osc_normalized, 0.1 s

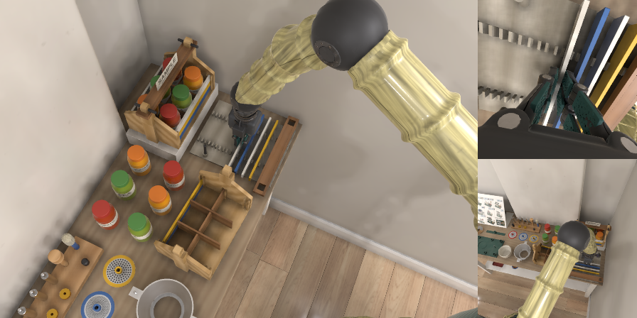R 739 -428 808, 0 0 -100, -100 -5 0, 11. Camera 497 171 2003, 17 -40 -90, -89 -46 4

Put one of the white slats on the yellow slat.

[0.000, 0.000, 0.000, 0.000, 0.000, 0.000, 1.00]
